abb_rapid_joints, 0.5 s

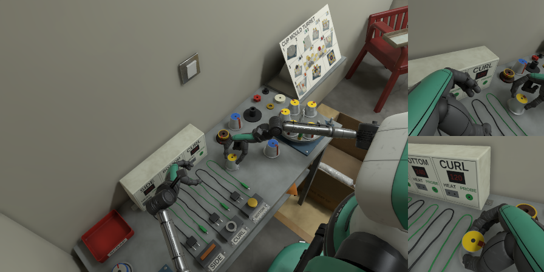R joints 24 41 -33 98 58 -43 38, 530 -122 48, 0 64 -77, 100 0 0, 36, tips 15 20 124, 23 70 125, 6 72 125, -10 41 57, -21 41 52. L joints 49 38 -42 86 88 -57 17, 555 71 163, -25 -66 -71, -94 35 0, 54, tips 15 -12 125, 24 -81 126, 7 -81 125, -10 -40 66, -22 -39 59. Torso joints 322. Base. Camera 145 384 1000, 45 -43 -78, -77 -63 -10
T_ROB_R: MoveAbsJ [23.6,41.5,-32.6,98.3,58.0,-42.8,38.4], vmax, fine, tool0;
T_ROB_R: g_MoveTo 36.0;
T_ROB_R: Set_thumb [15.2,19.9,124.2];
T_ROB_R: Set_index [23.2,69.5,125.3];
T_ROB_R: Set_middle [5.7,72.4,125.2];
T_ROB_R: Set_ring [-9.7,41.2,57.2];
T_ROB_R: Set_little [-21.4,40.7,51.9];
T_ROB_L: MoveAbsJ [48.5,37.6,-41.7,85.6,88.2,-56.7,17.2], vmax, fine, tool0;
T_ROB_L: g_MoveTo 54.3;
T_ROB_L: Set_thumb [15.0,-11.8,124.6];
T_ROB_L: Set_index [23.7,-80.8,125.6];
T_ROB_L: Set_middle [6.7,-81.4,125.0];
T_ROB_L: Set_ring [-10.0,-40.2,65.7];
T_ROB_L: Set_little [-21.6,-39.4,59.3];
Set_torso [322.5];
Set_base [0.0,0.0,0.0];

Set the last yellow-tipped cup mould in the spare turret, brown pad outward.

T_ROB_R: MoveAbsJ [14.4,52.4,-21.7,114.3,51.8,-46.8,56.6], vmax, fine, tool0;
T_ROB_R: g_MoveTo 20.9;
T_ROB_R: Set_thumb [18.1,51.5,114.8];
T_ROB_R: Set_index [22.0,54.0,121.3];
T_ROB_R: Set_middle [5.7,56.9,120.2];
T_ROB_R: Set_ring [-10.7,42.2,56.2];
T_ROB_R: Set_little [-21.2,41.2,51.4];
T_ROB_L: MoveAbsJ [48.5,37.6,-41.7,85.7,88.2,-56.7,17.2], vmax, fine, tool0;
T_ROB_L: Set_thumb [15.0,-11.1,124.6];
T_ROB_L: Set_index [23.6,-80.9,125.6];
T_ROB_L: Set_ring [-10.1,-40.3,65.8];
T_ROB_L: Set_little [-21.2,-39.7,58.4];
Set_base [0.0,0.1,0.0];
